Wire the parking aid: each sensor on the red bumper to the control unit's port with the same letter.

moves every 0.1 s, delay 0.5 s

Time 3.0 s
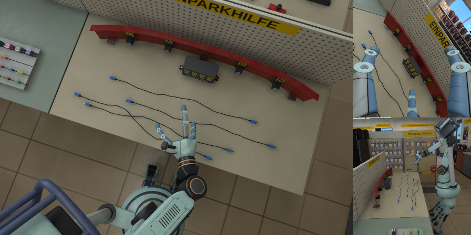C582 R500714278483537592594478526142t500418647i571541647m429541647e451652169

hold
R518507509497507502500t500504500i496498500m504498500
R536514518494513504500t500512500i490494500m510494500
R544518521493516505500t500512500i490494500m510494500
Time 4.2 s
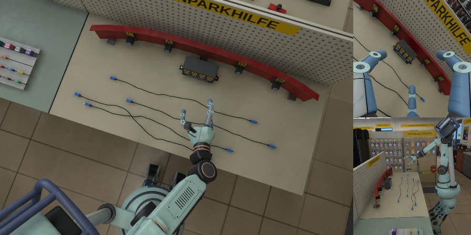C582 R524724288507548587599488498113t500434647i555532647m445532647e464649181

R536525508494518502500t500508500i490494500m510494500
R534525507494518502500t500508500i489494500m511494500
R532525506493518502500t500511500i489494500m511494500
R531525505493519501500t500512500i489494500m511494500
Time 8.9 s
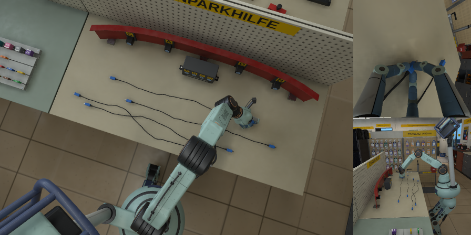C582 R595795286568570480509465407011t500485644i509505645m488509645e515692246

Rm506493496
Rt500507497
R499503500498500495500
R497506500496500489500i500499500m506492496
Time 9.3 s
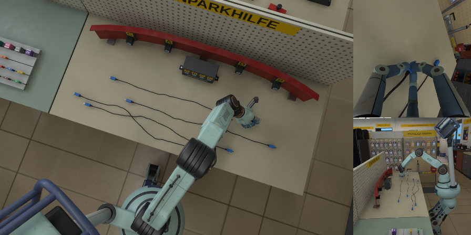C582 R595789286568570480509465407008t500486644i507504644m489509644e514688245

R497510501496500488500
R497511501496500489500
R498512501497500493500
R499511500499500497500t499505497i500499500m505494497
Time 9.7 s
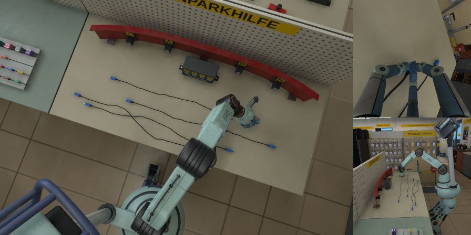C582 R595789286568570480509465407008t500486644i507503644m489509644e514688245

R500506500t500502499m501498499
Rt500499500i501501500m499500500
R500501500t500497500i503502500m497501500
Rt500495500i505503500m496502500
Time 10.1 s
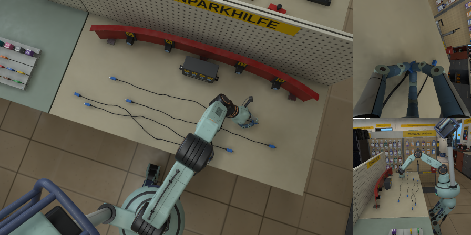C582 R594792286578557476503459409008t500486644i507503644m489509645e513694250

hold
Rt500496501
Rt500496501m497501500
R500500500t500496501
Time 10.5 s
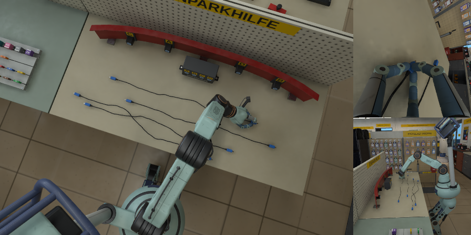C582 R594795286580555476502458409009t500486644i508503644m488510645e513696251

R499494500t500495502
R498489501501500501500
R492487502502500505500t500499501i504503501m499499501
R485488503502500509500t500500501i506504502m498499501
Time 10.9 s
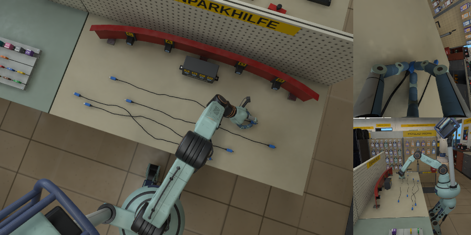C582 R594795286580555476502458409017t500483643i512506644m486512645e513696251

R479491504503499512500t500499501i506504502m498499501
R478495504504499513500
R486497502503500509500i502502501m498500501
hold
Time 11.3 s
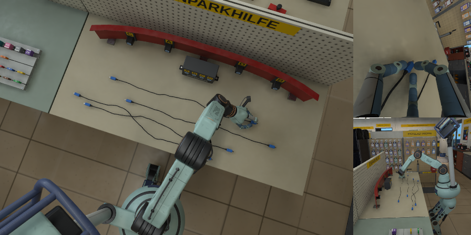C582 R593792286579556476502459409021t500479645i513506644m483513645e512694250

R500500500t500499501
hold
R502501500
R510505497500499500500
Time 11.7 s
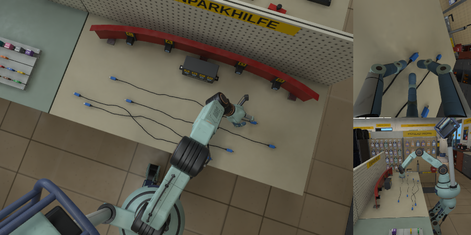C582 R584789288569570480510464407027t500478646i519510646m481511646e509687246

R519510494
R522513493500498500500
R520514494
R514513496
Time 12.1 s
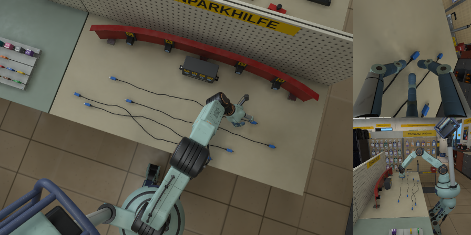C582 R584789288568571480510465407029t500477647i519511646m480512646e508686245

R508512497
R504512498
R503512498t500500502i496498500m501497501
R503512497
